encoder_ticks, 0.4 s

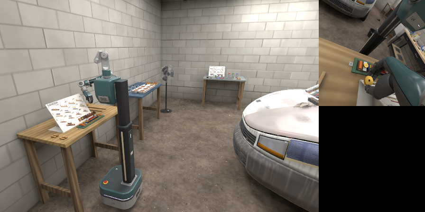R joints 93 49 -106 89 124 -97 -123, 451 -206 161, -1 1 -100, -94 34 1, 18, tips 15 27 124, 24 62 126, 6 59 125, -10 43 56, -22 42 51. Torso joints 784. Base. Camera -872 1329 768, 29 -90 -33, -95 -30 0
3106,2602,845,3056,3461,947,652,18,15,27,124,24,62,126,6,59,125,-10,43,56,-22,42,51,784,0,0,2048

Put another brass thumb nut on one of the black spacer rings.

3104,2601,844,3050,3460,945,648,3,17,42,120,23,54,123,6,54,123,-10,43,56,-21,41,52,784,-76,71,2048
